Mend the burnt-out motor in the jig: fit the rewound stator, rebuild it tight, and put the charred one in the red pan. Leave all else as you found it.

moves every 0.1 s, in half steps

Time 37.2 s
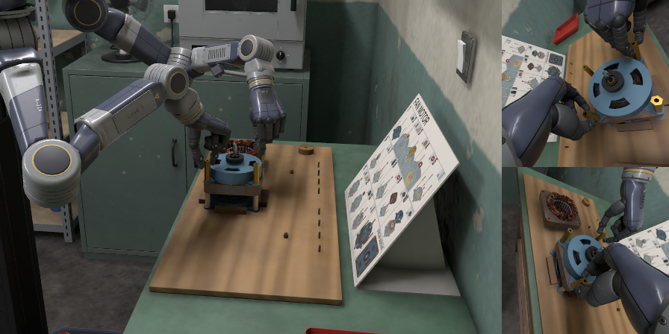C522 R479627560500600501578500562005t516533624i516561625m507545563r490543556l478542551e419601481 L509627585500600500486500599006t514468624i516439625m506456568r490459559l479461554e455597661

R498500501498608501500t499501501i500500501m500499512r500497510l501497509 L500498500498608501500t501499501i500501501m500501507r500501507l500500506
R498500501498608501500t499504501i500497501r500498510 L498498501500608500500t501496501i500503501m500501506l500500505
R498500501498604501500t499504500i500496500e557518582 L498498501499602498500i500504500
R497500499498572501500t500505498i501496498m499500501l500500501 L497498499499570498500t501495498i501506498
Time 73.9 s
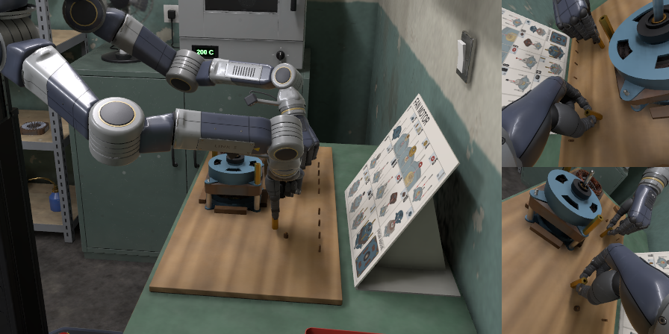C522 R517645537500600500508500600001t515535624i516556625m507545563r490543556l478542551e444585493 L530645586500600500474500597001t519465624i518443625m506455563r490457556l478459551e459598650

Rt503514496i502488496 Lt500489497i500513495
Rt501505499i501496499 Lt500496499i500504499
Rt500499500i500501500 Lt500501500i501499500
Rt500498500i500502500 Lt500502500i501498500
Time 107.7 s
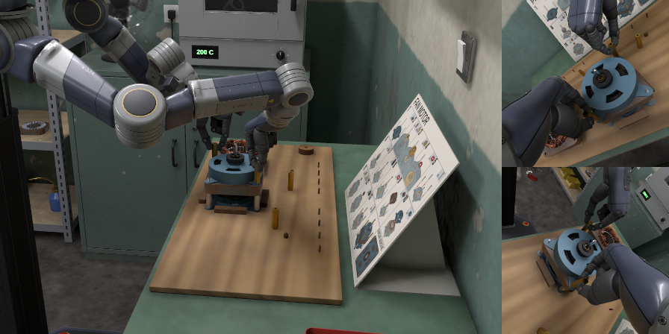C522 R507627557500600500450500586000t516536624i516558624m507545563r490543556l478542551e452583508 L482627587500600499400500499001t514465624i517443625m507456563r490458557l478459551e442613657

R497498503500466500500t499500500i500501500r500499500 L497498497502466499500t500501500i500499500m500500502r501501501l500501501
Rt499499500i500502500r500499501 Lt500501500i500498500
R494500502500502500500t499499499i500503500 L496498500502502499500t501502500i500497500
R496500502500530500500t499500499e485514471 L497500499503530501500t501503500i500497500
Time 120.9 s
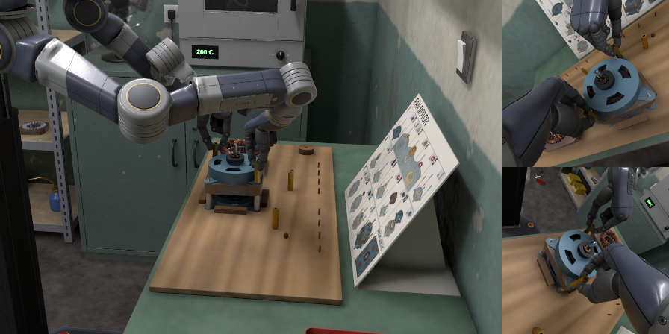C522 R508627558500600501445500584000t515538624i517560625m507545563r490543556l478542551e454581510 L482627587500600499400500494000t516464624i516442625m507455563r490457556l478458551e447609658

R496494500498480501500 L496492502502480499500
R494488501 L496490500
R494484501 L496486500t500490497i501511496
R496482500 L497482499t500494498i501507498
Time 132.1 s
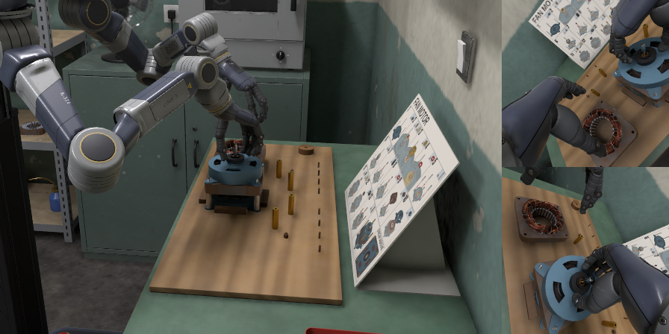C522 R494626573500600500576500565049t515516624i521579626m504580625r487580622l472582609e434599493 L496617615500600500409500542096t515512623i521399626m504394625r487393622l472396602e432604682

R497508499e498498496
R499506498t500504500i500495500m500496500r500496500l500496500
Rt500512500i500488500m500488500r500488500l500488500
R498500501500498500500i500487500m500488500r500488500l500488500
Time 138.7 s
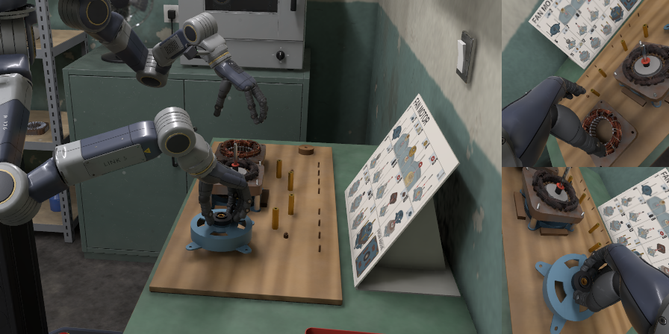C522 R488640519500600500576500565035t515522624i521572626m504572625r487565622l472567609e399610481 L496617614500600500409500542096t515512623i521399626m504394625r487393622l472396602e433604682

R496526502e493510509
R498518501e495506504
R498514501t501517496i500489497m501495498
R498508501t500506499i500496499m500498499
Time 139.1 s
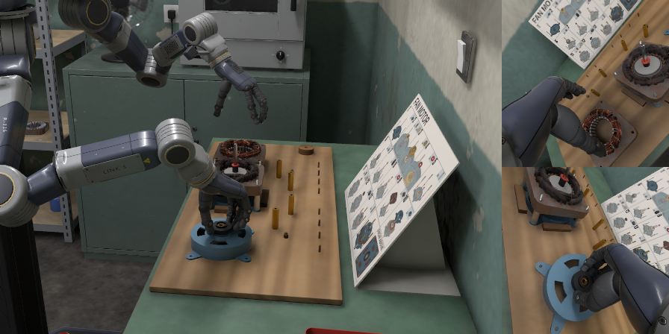C522 R488644519500600500576500565036t515521624i521572626m504572625r487565622l472567609e398612483 L496617615500600500409500542096t515512623i521399626m504394625r487393622l472396602e432604682

Rt500499500i500501500m500501500r500501500l500501500
Rt500498500i500502500m500502500r500503500l500503500
Rt500497500i500503500m500503500r500504500l500504500
Rt500496500i500504500m500504500r500505500l500505500
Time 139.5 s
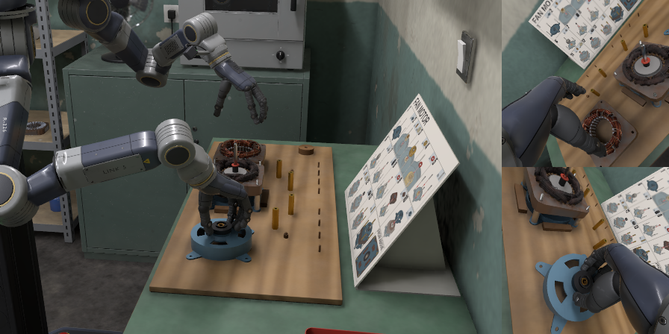C522 R488644519500600500576500565042t515518624i521575626m504575625r487569622l472571609e398612483 L496617615500600500409500542096t515512623i521399626m504394625r487393622l472396602e432604682

Rt500491500i500509500m500508500r500515500l501512500
Rt500493500i500507500
Rt500496500l501508500
Rl500504500
hold
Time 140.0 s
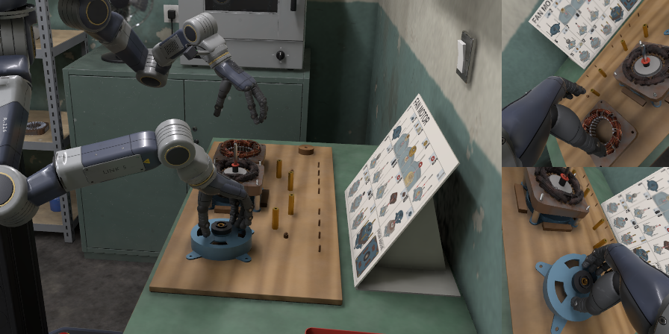C522 R488644519500600500576500565057t515511624i521583626m504582625r487583622l473584610e398612483 L496617615500600500409500542096t515512623i521399626m504394625r487393622l472396602e432604682

hold
hold
R498484501 L499496498496494502500t500493501i500499500m500503500r500503500l500502501
R498466501502502499500 L499492494493486505500t500484501i500508499m500511500r500511500l500508504
R498444505503508503500 L500488489491478508500t500485501i500509500m500513500r500512500
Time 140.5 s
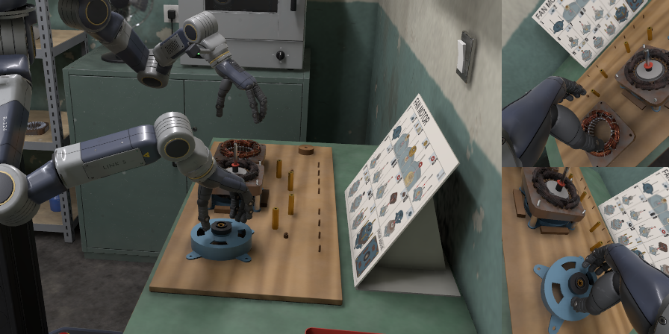C522 R488639519500600500577500564057t515511624i521583626m504582625r487583622l473584610e398611482 L496616613497600497406499535082t516501624i521405626m504402625r487401622l472401605e433604681

R500426511507518506500 L500482485488470512500t499487500i500509499m500512500r500512500l500505503
R504432520512536512500 L501478482482460514500t499494500i500511500m500512500r500512500l501506503
R506448528519550518500e531486495 L500476480479454518500t500493500i500504500m500506500r500511500l501508503e533494475
R505456533522556521500 L500474480479452518500t500493500i500501500m500501500r500505500l501509502e536490473
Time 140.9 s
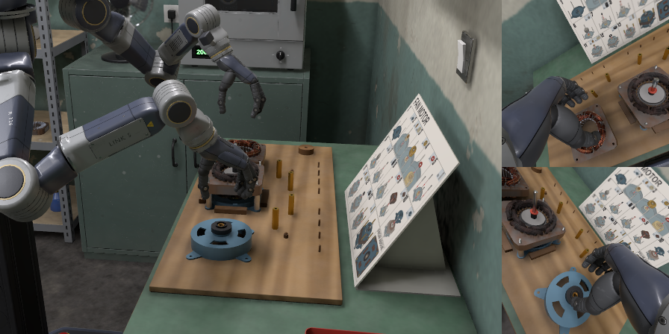C522 R489626525491599513592503539057t515511624i521583626m504582625r487583622l473584610e404607480 L496611609489597480401490505061t515490624i521414626m504414625r487416622l473410609e440603676

R505458533522558521500 L501474478479452518500t500497500i500503500m500503500r500502500l500502501e536492472
R505462533522560521500 L499474478479452518500t500497500i500503500m500502500r500501500l500503500
R504462533521560519500 L499474478479454516500t501491499i500506500m500504500l500503500
R503460532521558519500 L499474478479454516500t500498500i500501500m500501500l500504500e527492471
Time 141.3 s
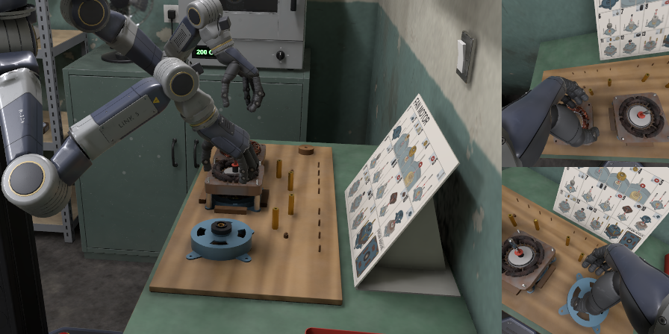C522 R491617533487593534599515496057t515511624i521583626m504582625r487583622l473584610e412606482 L496606603488591460407475472050t515483624i520418626m504417625r487417622l474417611e447602669

R503460532524558520500 L497476477479452518500t500504500m500501500l499498499e531474486
R504462533524560520500 L497476477479452518500l499497499e532458504
R502462534522558521500 L498476479479452518500e532450512
R502462534522558521500 L498474479477452518500e530448513
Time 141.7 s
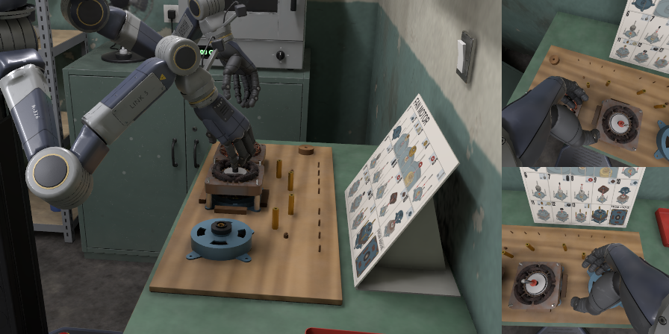C522 R492608540493583555584534458057t515511624i521583626m504582625r487583622l473584610e421604486 L496600597494582443427457447056t515488624i521417626m504417625r487417622l473419611e453594669

R502462534522558521500 L497474477477452518500e526448510
R502462534522558521500e548472514 L497474477479454518500e524446509
R502462534522558521500e547454497 L497476477479454518500e522446510
R499462533522558521500e545440487 L497476477479452516500e520458500
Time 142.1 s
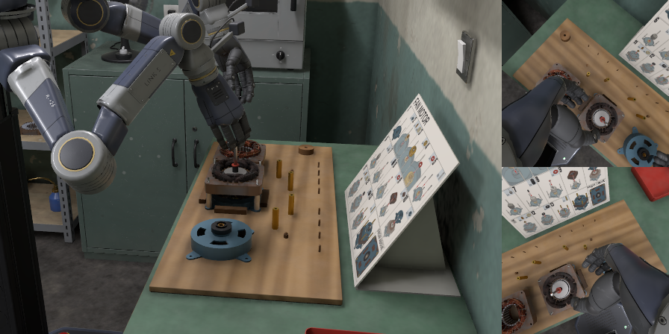C522 R493600549508573568553555435057t515511624i521583626m504582625r487583622l473584610e431598488 L497594592507571430456439434056t515489624i521417626m504417625r487417622l473419611e459583671

R497462534521558519500e543434488 L497478477479454516500e515484485
R499464533521556519500e538434492 L496498480482464514500e506510480
R500472530521552517500e532436493 L496522486487472510500e496526486
R500506524514538513500e512466493 L497548493493484505500e484536498
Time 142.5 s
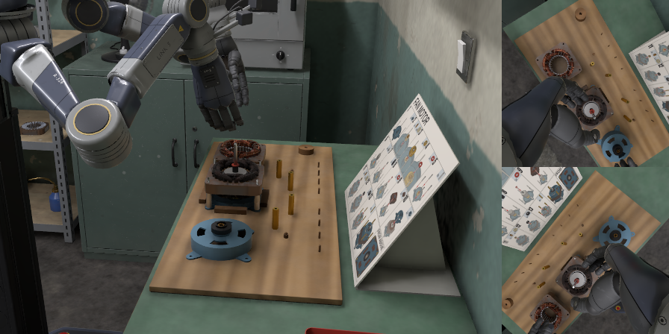C522 R494593556528565571516569430057t515511624i521583626m504582625r487583622l473584610e439584486 L497596588519564426480428433056t515489624i521417626m504417625r487417622l473419611e460583668

R497544514508522509500e493508499 L497568499e475544507
R498574505504510505500e476542500 L498580501e468548512
R498592501e464554498 L497582499e467546510
R497594499e461556501 L497574499e468540507
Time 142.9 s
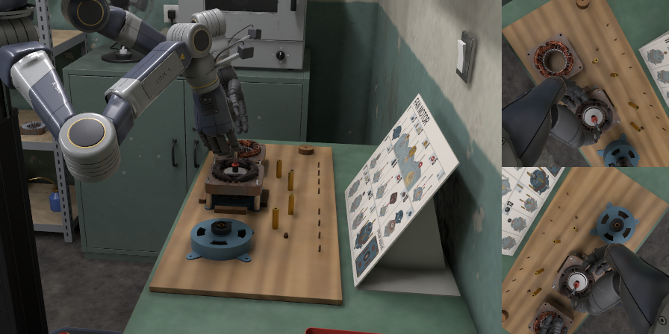C522 R494611557530564571509572431057t515511624i521583626m504582625r487583622l473584610e435590485 L497614587519564426480428433056t515489624i521417626m504417625r487417622l473419611e454593670

R497584499e463558510 L496562502500500500500e472532506
R497562499e471542508 L496544502e482522503
R498538501e484522503 L498528501
R497518499 L498514501
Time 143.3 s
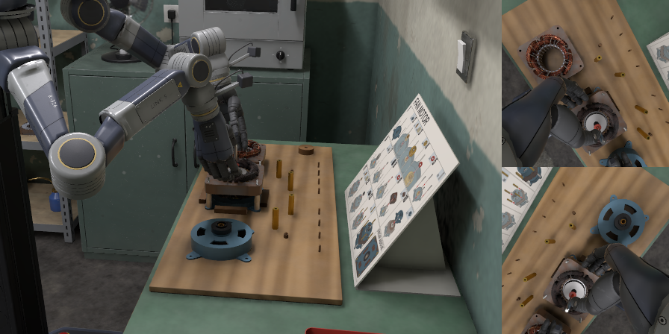C522 R494623557530564571509572431057t515511624i521583626m504582625r487583622l473584610e428599487 L497623587519564425480428433056t515489624i521417626m504417625r487417622l473419611e449598671

hold
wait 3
R498498501
R499498503
hold
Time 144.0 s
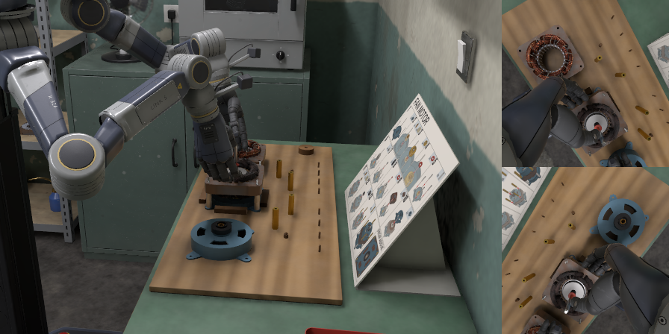C522 R494623557530564570509572431057t515511624i521583626m504582625r487583622l473584610e428599487 L497623587519564426480428433056t515489624i521417626m504417625r487417622l473419611e449599671

hold
hold
R500510500 L500510500
R502522499502500499500 L500524500
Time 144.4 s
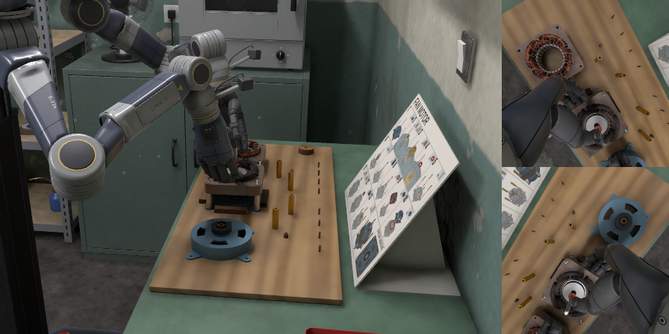C522 R495625557530564571509572431057t515511624i521583626m504582625r487583622l473584610e428600487 L497625587519564426480428433056t515489624i521417626m504417625r487417622l473419611e449599671

R502534499 L500534500
R502540499 L501540502
R500538500e488512503 L501540502
R499532503e492508501 L499534498
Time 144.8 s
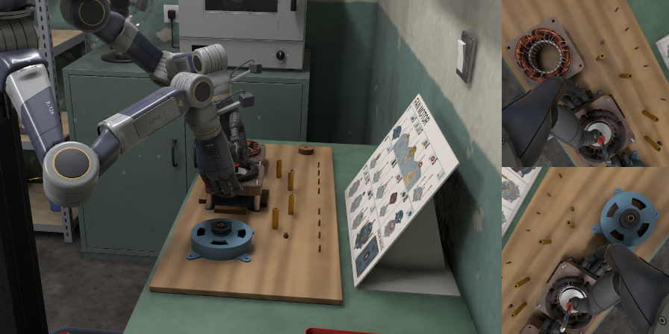C522 R495633557530564571509572431057t515511624i521583626m504582625r487583622l473584610e425603488 L498633587519564425480428433056t515489624i521417626m504417625r487417622l473419611e445603671

R498520512 L495520489
R498508520 L494506481e510498489
R496502526 L493500473e515494485
R496498530 L493500473e514496483
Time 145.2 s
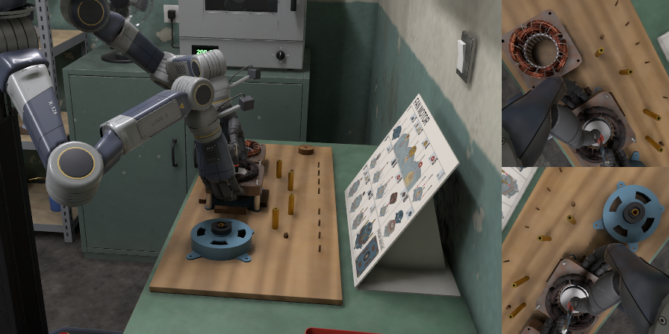C522 R495635560531565570509571430060t515511624i521584626m504587625r487584622l473584610e426604490 L497635584520565427481429432060t515489624i521416625m505412625r487415622l473419611e446603669

R495500535502500499500i500499500 L492500466i501501500m499504500
R496502537i500497500m500493501r500497500 L491500465i501503500m499508500r500503500
R497502534i500495500m500490501r500495500 L492502466i500506500m499510500
R496502532i499493500m500487500r500493500 Li500508500m499512500r500507501
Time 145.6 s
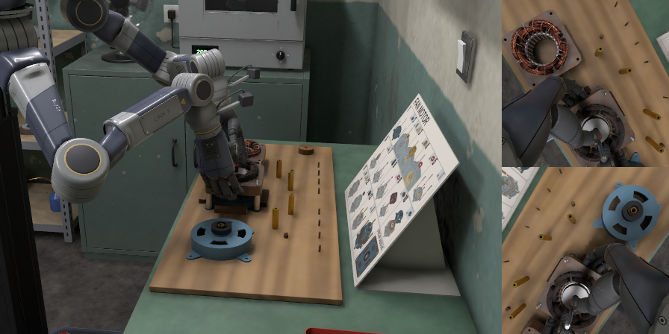C522 R495635561532567567508569428064t515511624i522588625m504592625r488589621l473584610e428603491 L497635583521567429481431430063t515489624i521412625m504409625r488412621l474418611e448602666

Ri499491500m500485500r500491500 Li500509500m499514500r500508501l499497498
Ri499490500m500483499r500490500 Li500510500m500516499r500509501l499496498
Ri499489500m500481499r500489501 Li500511500m500517499r500510500l499496497
R495502535i499489500m500480498 L489502465i500511500m500519499r500510500l499496498
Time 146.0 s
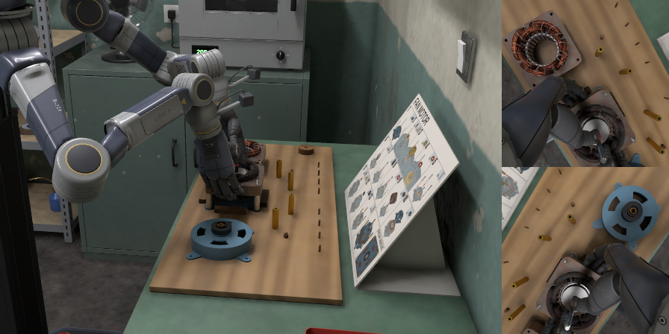C522 R496635561532567567507568427062t515511624i521586625m504590626r488587621l473584610e428603491 L497635583521568429481432429062t515489624i521414625m504410625r488413621l473416610e449602666

R496502541i499488500m500479498r500488500 L490502461i500512500m500520498r500511500
R498500545i499488500m500478498r500488500 L490500456i500512500m500521498l500499500
R496500545i499487500m500477497r500487500 Li500513501m500523498r500512500
R496502547m501475497 L489500455i500514500m500524497r500513500l500501500
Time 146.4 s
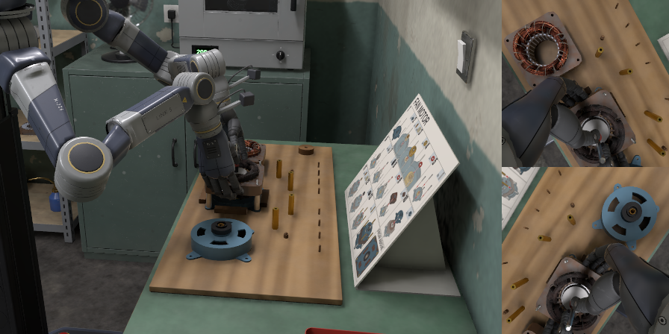C522 R496635561532569565507567426062t515511624i521586625m503590626r487587622l473584610e429603492 L497635583521569431482433428062t515489624i521414625m504410626r487413621l473415609e449602665

Ri499486500m501474496r500486499 Li500515500m500525497r500514500
R495496548i499485500m501473496r500485499 L489498455i500516500m500527496
R495490548m501472495r501484499 L488490453i500517500m500528496r500515500
R495484548i500484499m501470494 L488484453m500529495r500516500
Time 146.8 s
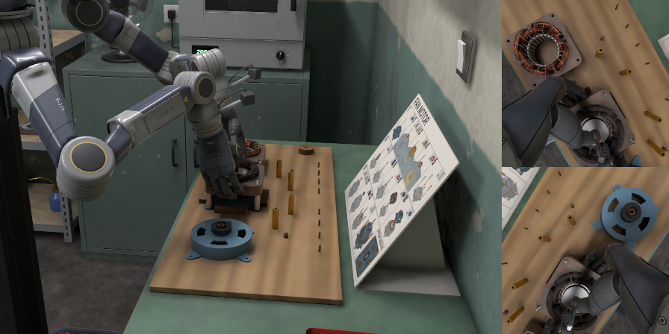C522 R496635561532569565506567426063t515511624i521587626m503590626r487588622l473584610e430603492 L497635583521570431482433427063t515489624i521413626m503409626r487412622l473415609e450602665

R495478548i500483499m501469493r501482499 L487478455i500518499m501531494r501517499
R494468546i500482499m501467493 L485470456i500520498m501533493r501519499
R494462546i499481499m501466492r501480498 L487462455i500521498m501534493
R494460546i499481498m501465491r501479498 L487458455i500522498m501535492r501520498
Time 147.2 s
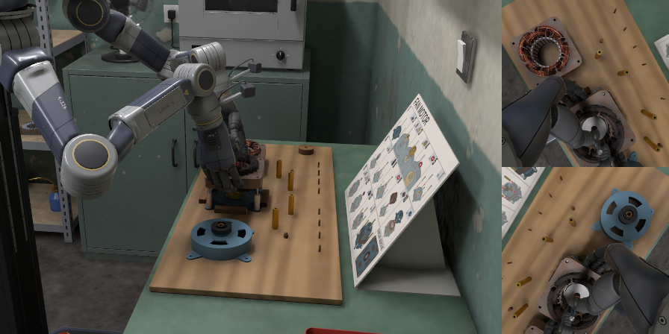C522 R496630561532569565506567426062t515511624i521586625m503590626r487587622l473584610e431601492 L497630583521569431483433427062t515489624i520414625m503410627r487413622l473415609e451600665

R494458546i500480498m501464490 L487456455i501522498r502520498
R494456546i500480498r501478497 L487454455i501522498m501535491r502521497
R495452548m502465489r501478497 L487452455i501523497m501535490r502521497
R493448549 L487448455r501522497
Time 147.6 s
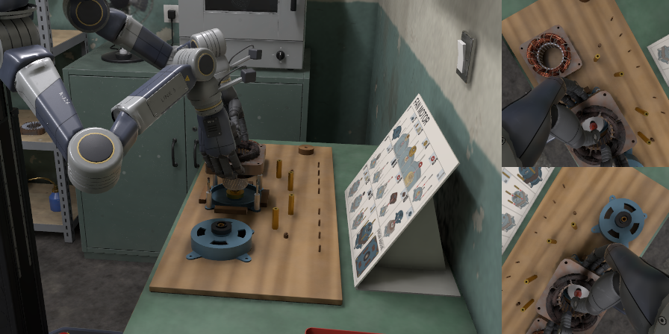C522 R496622561532569565506567426059t515511624i521583625m504587626r487585622l473584610e434598492 L498622584521569431483433427060t515489624i522416625m504412626r488415622l473415609e454598664

R492444547i499482498m501466489r501479497 L485442456m500534489r501521497
R492440547r501479497 L484440457i499521497m500534489r501521497
R492440547 L486438458
R492440547r501479497 L486438458i499520498r501520497
